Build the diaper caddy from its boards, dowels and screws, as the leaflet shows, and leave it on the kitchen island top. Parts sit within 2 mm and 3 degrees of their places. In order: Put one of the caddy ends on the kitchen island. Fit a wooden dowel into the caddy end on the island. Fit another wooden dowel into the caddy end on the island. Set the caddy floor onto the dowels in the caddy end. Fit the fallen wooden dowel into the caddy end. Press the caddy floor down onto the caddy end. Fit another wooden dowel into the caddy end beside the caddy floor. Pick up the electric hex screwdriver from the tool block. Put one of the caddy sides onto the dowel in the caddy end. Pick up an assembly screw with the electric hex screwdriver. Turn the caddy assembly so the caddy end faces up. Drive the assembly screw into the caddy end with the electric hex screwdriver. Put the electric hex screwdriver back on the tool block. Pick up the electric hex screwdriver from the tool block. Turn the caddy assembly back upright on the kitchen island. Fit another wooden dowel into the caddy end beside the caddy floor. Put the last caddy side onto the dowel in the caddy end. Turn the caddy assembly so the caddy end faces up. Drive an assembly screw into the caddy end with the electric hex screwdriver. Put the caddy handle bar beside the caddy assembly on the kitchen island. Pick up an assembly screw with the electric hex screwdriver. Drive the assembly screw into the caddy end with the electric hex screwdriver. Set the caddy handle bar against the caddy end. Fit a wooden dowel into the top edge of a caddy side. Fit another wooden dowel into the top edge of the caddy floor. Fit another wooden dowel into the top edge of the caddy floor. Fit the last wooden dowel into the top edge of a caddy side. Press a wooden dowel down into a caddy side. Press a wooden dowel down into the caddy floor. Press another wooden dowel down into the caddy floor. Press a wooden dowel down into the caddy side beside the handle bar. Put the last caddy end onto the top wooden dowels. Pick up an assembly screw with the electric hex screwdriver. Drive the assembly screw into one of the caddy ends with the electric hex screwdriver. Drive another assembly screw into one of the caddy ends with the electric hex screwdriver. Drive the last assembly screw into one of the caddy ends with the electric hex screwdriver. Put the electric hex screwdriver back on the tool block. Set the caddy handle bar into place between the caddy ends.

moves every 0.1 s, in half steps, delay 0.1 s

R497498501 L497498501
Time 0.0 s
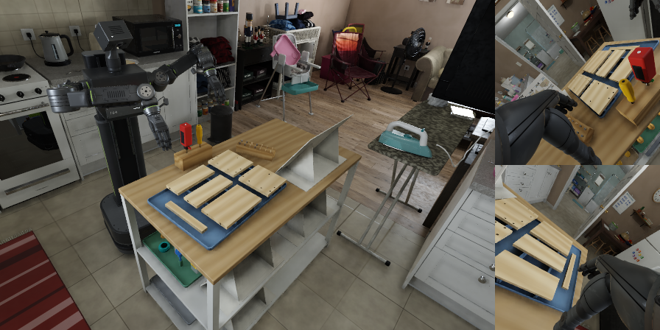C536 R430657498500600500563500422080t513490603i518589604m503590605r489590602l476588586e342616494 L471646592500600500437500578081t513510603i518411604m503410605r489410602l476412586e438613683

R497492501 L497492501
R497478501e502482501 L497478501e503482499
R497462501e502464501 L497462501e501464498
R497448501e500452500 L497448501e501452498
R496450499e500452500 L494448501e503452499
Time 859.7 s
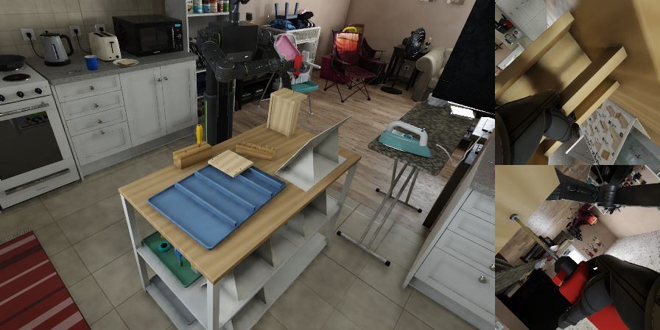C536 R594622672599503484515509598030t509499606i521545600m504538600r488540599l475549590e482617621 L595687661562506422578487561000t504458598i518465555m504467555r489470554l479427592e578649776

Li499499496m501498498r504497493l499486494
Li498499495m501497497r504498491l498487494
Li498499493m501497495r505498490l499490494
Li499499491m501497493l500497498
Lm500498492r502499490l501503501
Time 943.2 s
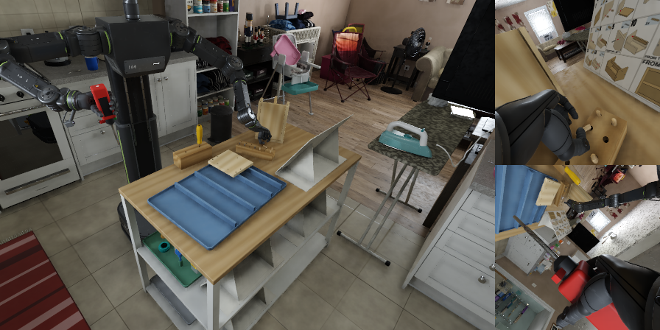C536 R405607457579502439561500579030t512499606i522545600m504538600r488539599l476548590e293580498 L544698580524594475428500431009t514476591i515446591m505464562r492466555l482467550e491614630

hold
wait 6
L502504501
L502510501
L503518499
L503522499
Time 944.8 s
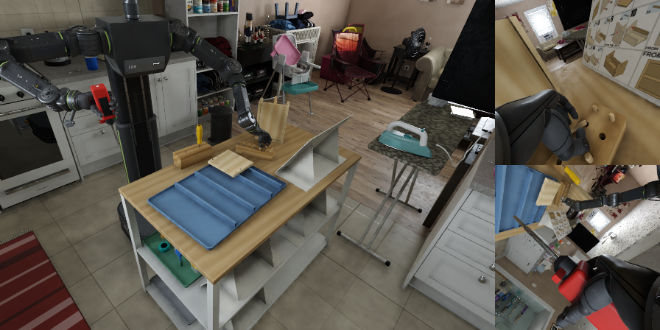C536 R405607457579502439561500579030t512499606i522545600m504538600r488539599l476548590e293580498 L545704579524594475428500431009t514476591i515446591m505464562r492466555l482467550e489617627

hold
hold
L499500502
L499502502
L499504502
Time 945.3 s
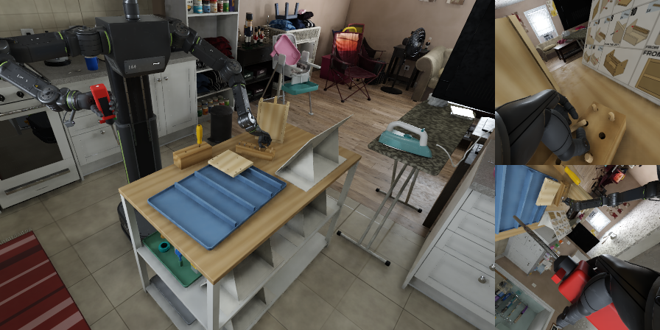C536 R405607457579502439561500579030t512499606i522545600m504538600r488539599l476548590e293580498 L545704579524594475428500431009t514476591i515446591m505464562r492466555l482467550e489617627

L499506502
L499508502
L498508503
L501498503
L501498503
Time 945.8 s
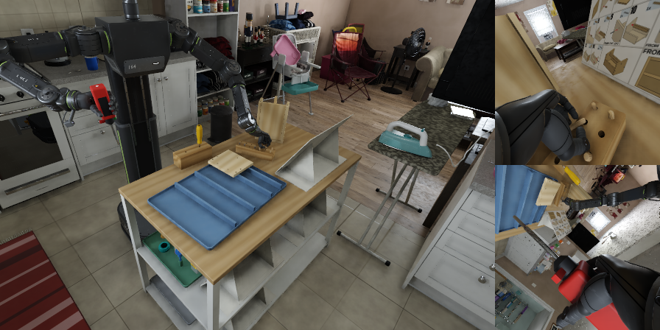C536 R404607457579501439561500579030t512499606i522545600m504538600r488539599l476548590e293580497 L544705579524594475428500431008t515475590i515446591m505464562r492466555l482467550e489618626

hold
hold
hold
hold
hold
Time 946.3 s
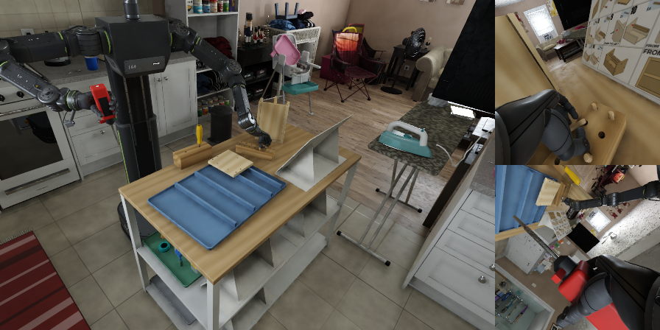C536 R404607457579502439561500579030t512499606i522545600m504538600r488539599l476548590e293580498 L545705579524594475428500431008t514475590i515446591m505464562r492466555l482467550e489618626

Lt500495500i500504500
hold
Li500504500
Li501505500
hold
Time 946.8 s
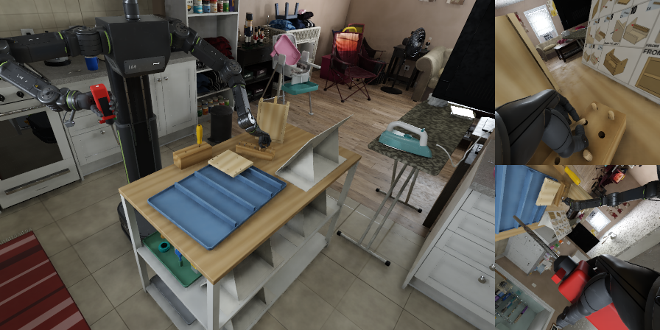C536 R404607457579502439561500579030t512499606i522545600m504538600r488539599l476548590e293580498 L545705579524594475428500431002t515471590i515450591m505464562r492466555l482467550e489618626

Lt500499500i501505500
Lt500498500i500505500
Lt500501500i499500500
Lt500499499i500502499m500500499r500500499l500500499
Lt501497498i501503497m500500497r500500497l500500498
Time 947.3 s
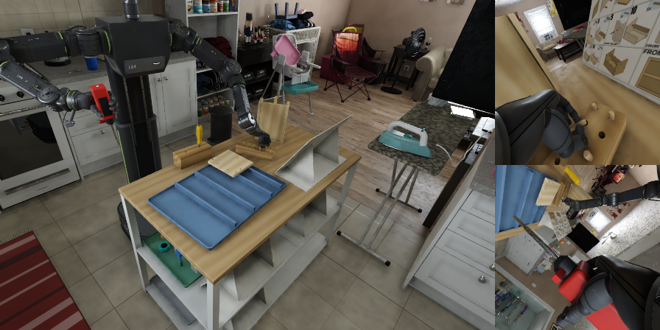C536 R404607457579502439561500579030t512499606i522545600m504538600r488539599l476548590e293580498 L545705579524594475428500431000t515471590i515453592m505464562r492466555l482467550e489618626

Ll501500498
L499500502t501496498i501504498m500500497l501500498
Lt500496499m500500497r500500498l501500498
L499500502r500500498
Lm500500497r500500498l500500498
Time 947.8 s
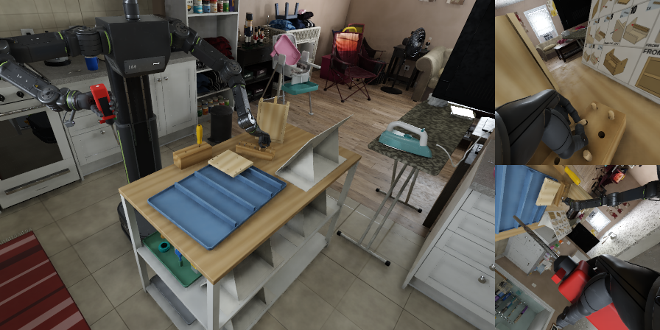C536 R404607457579502439561500579030t512499606i522545600m504538600r488539599l476548590e293580498 L545705579524594475428500431000t515470590i516455591m505464557r492466552l483467547e489618626

Lr500500498l500500498
hold
Lm500499498r500499498l500499499
hold
hold
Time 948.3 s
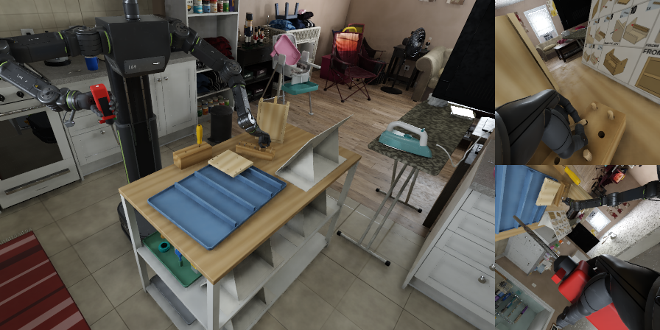C536 R404607457579502439561500579030t512499606i522545600m504538600r488539599l476548590e293580498 L545705579524594475428500431000t515470590i516455591m505463554r492466549l482466545e489618626

hold
hold
Lr499499499l500499499
hold
hold
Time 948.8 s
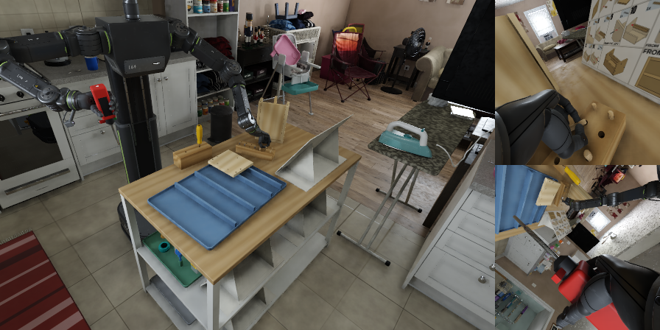C536 R404607457579502439561500579030t512499606i522545600m504538600r488539599l476548590e293580498 L545705579524594475428500431000t515470590i516455591m505462554r491465548l482465544e489618626

hold
hold
L501496503
L501490503
L501484503
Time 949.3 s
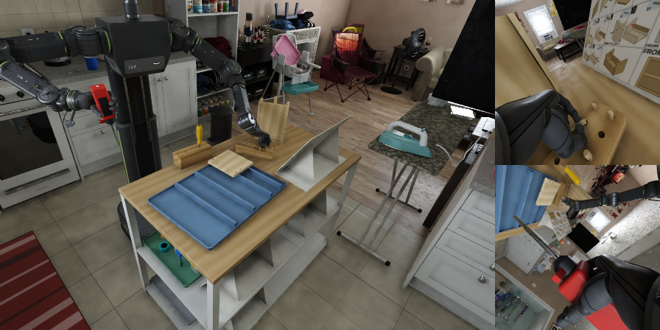C536 R405607457579502439561500579030t512499606i522545600m504538600r488539599l476548590e293580498 L545704579524594475428500431000t515470590i516454591m505462554r491465548l482465544e489618626

L499480502i500503499
L499476502t500498499i500502499m500500501r500500501l500501501
L499474502m500500502r500500502
L499472502l500501502
L499472502m500501502
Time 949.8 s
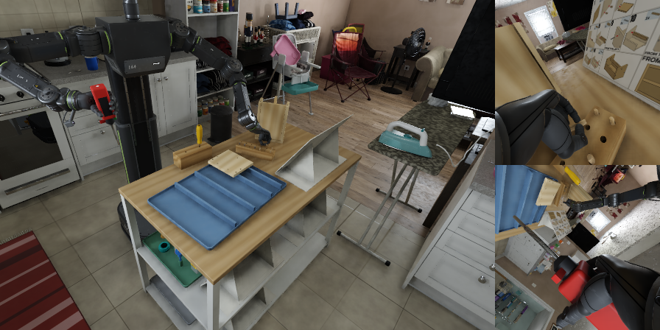C536 R404607457579502439561500579030t512499606i522545600m504538600r488539599l476548590e293580498 L545700579524594475428500431000t515470590i516454592m505463555r491465550l482466545e490615629

L501478503
hold
hold
hold
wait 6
Le493514503
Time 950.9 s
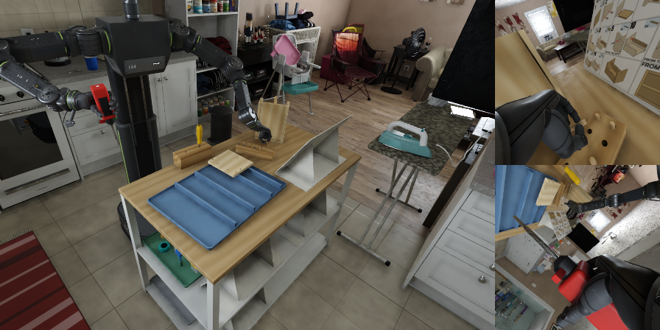C536 R405607457579502439561500579030t512499606i522545600m504538600r488539599l476548590e293580498 L545697579524594475428500431000t515470590i516454592m505464557r491465550l482466546e491614630

Le482530509
Le474542513
L498500503e468548512
Le464550509
Le461552507
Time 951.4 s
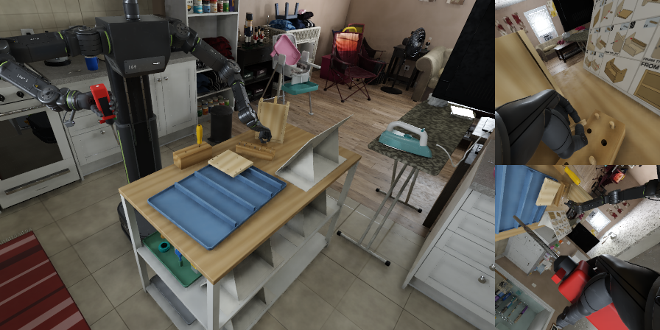C536 R405607457579502439561500579030t512499606i522545600m504538600r488539599l476548590e293580498 L545697579523594475428500431000t515470590i516454592m505464557r491465550l482466546e486622633

Lt500497499i500503499l501500500e459552503
Li501504498e457554499
Lt501496498m500499499r500500499l501500499e453554494
Ll500499499e455548488
Lt501495498m500499498
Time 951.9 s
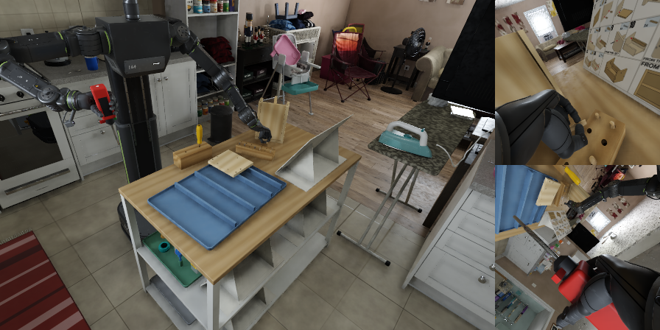C536 R405607457579502439561500579030t512499606i522545600m504538600r488539599l476548590e293580498 L545697579523594475427500431000t515470590i516455592m505463556r491465550l482466545e477633633

Li500504498r500500499l500499499
Lt500496498
Lt500497499i500503499
L501498503m500501501r500500501l500501501
Lm500501502
